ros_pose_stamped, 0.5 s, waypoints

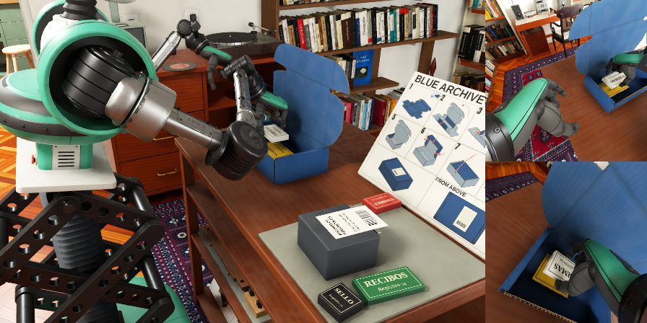R 548 46 809, -1 -2 -100, 100 -1 -1, 32, tips 16 16 124, 16 79 126, 6 45 63, -10 43 56, -22 42 50. L 502 274 891, -8 -47 -88, -99 15 1, 44, tips 15 -6 124, 15 -87 126, 6 -43 74, -10 -40 66, -21 -39 60. Base. Camera -4 -962 1298, 37 81 -46, 91 -42 -2
right_pose: {position: {x: 0.5485, y: 0.0463, z: 0.8089}, orientation: {x: 0.711, y: 0.703, z: -0.008, w: 0.004}}
right_gripper: {position: 0.0315}
right_thumb: {thumb_x: 0.0161, thumb_y: 0.0157, thumb_z: 0.1244}
right_index: {index_x: 0.0161, index_y: 0.0794, index_z: 0.1257}
right_middle: {middle_x: 0.0063, middle_y: 0.0451, middle_z: 0.0625}
right_ring: {ring_x: -0.0105, ring_y: 0.0431, ring_z: 0.0557}
right_little: {little_x: -0.0220, little_y: 0.0419, little_z: 0.0504}
left_pose: {position: {x: 0.5017, y: 0.2737, z: 0.8911}, orientation: {x: 0.631, y: -0.736, z: 0.156, w: 0.187}}
left_gripper: {position: 0.0439}
left_thumb: {thumb_x: 0.0153, thumb_y: -0.0064, thumb_z: 0.1241}
left_index: {index_x: 0.0153, index_y: -0.0872, index_z: 0.1256}
left_middle: {middle_x: 0.0061, middle_y: -0.0434, middle_z: 0.0744}
left_ring: {ring_x: -0.0098, ring_y: -0.0400, ring_z: 0.0663}
left_little: {little_x: -0.0214, little_y: -0.0389, little_z: 0.0596}
base: {forward: 0.0000, left: 0.0000, turn_left: 0.000}

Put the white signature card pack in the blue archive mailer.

right_pose: {position: {x: 0.5487, y: 0.0460, z: 0.7636}, orientation: {x: 0.712, y: 0.702, z: -0.004, w: 0.002}}
right_gripper: {position: 0.0189}
right_thumb: {thumb_x: 0.0165, thumb_y: 0.0150, thumb_z: 0.1244}
right_index: {index_x: 0.0160, index_y: 0.0793, index_z: 0.1257}
right_middle: {middle_x: 0.0063, middle_y: 0.0451, middle_z: 0.0624}
right_ring: {ring_x: -0.0102, ring_y: 0.0425, ring_z: 0.0560}
right_little: {little_x: -0.0216, little_y: 0.0419, little_z: 0.0504}
left_pose: {position: {x: 0.5015, y: 0.2735, z: 0.8913}, orientation: {x: 0.631, y: -0.737, z: 0.156, w: 0.187}}
left_gripper: {position: 0.0433}
left_thumb: {thumb_x: 0.0146, thumb_y: -0.0071, thumb_z: 0.1242}
left_index: {index_x: 0.0152, index_y: -0.0878, index_z: 0.1252}
left_middle: {middle_x: 0.0061, middle_y: -0.0435, middle_z: 0.0743}
left_ring: {ring_x: -0.0099, ring_y: -0.0400, ring_z: 0.0654}
left_little: {little_x: -0.0212, little_y: -0.0389, little_z: 0.0597}
base: {forward: 0.0001, left: 0.0000, turn_left: 0.000}
